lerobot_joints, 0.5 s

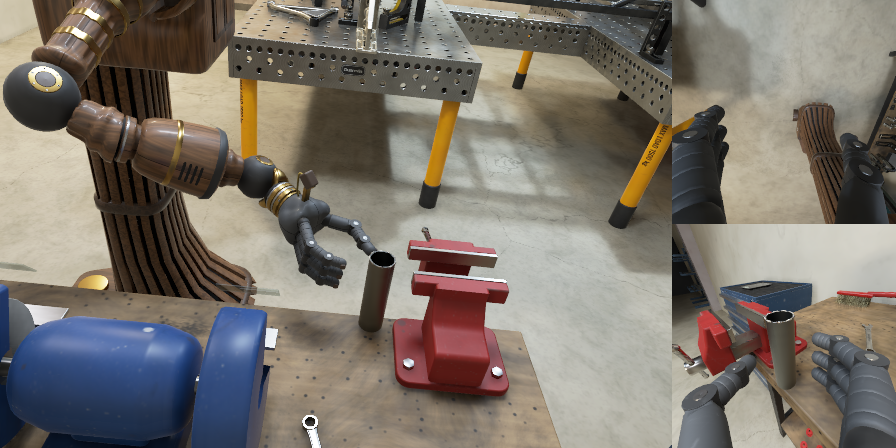R joints -32 65 110 146 58 19, 494 -629 1007, 75 -63 -19, -64 -77 0, 64, tips 0 -42 145, 23 40 147, 0 40 147, -23 40 147. L joints -11 141 121 132 -56 113, 435 370 1201, 0 0 -100, 0 -100 0, 126, tips 0 76 145, 23 -74 147, 0 -74 147, -23 -74 147. Torso joints 828. Camera 450 -1236 1502, 2 81 -58, 99 4 9
{"right_j1.pos": -32.0, "right_j2.pos": 65.4, "right_j3.pos": 110.0, "right_j4.pos": 145.7, "right_j5.pos": 57.5, "right_j6.pos": 19.4, "right_grip.pos": 51, "right_thumb_x.pos": 0.0, "right_thumb_y.pos": -41.7, "right_thumb_z.pos": 145.1, "right_index_x.pos": 23.0, "right_index_y.pos": 39.9, "right_index_z.pos": 146.6, "right_middle_x.pos": 0.0, "right_middle_y.pos": 39.9, "right_middle_z.pos": 146.6, "right_ring_x.pos": -23.0, "right_ring_y.pos": 39.9, "right_ring_z.pos": 146.6, "left_j1.pos": -11.0, "left_j2.pos": 140.6, "left_j3.pos": 120.9, "left_j4.pos": 131.6, "left_j5.pos": -56.4, "left_j6.pos": 113.0, "left_grip.pos": 100, "left_thumb_x.pos": 0.0, "left_thumb_y.pos": 75.8, "left_thumb_z.pos": 144.9, "left_index_x.pos": 23.0, "left_index_y.pos": -74.1, "left_index_z.pos": 146.5, "left_middle_x.pos": 0.0, "left_middle_y.pos": -74.1, "left_middle_z.pos": 146.5, "left_ring_x.pos": -23.0, "left_ring_y.pos": -74.1, "left_ring_z.pos": 146.5, "t1.pos": 827.9}

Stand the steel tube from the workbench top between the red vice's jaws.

{"right_j1.pos": -22.6, "right_j2.pos": 60.0, "right_j3.pos": 101.7, "right_j4.pos": 147.1, "right_j5.pos": 48.9, "right_j6.pos": 12.2, "right_grip.pos": 34, "right_thumb_x.pos": 0.0, "right_thumb_y.pos": -33.2, "right_thumb_z.pos": 145.1, "right_index_x.pos": 23.0, "right_index_y.pos": 31.4, "right_index_z.pos": 146.6, "right_middle_x.pos": 0.0, "right_middle_y.pos": 31.4, "right_middle_z.pos": 146.6, "right_ring_x.pos": -23.0, "right_ring_y.pos": 31.4, "right_ring_z.pos": 146.6, "left_j1.pos": -10.9, "left_j2.pos": 140.6, "left_j3.pos": 121.0, "left_j4.pos": 131.6, "left_j5.pos": -56.4, "left_j6.pos": 113.0, "left_grip.pos": 100, "left_thumb_x.pos": 0.0, "left_thumb_y.pos": 75.8, "left_thumb_z.pos": 144.9, "left_index_x.pos": 23.0, "left_index_y.pos": -74.1, "left_index_z.pos": 146.5, "left_middle_x.pos": 0.0, "left_middle_y.pos": -74.1, "left_middle_z.pos": 146.5, "left_ring_x.pos": -23.0, "left_ring_y.pos": -74.1, "left_ring_z.pos": 146.5, "t1.pos": 828.0}
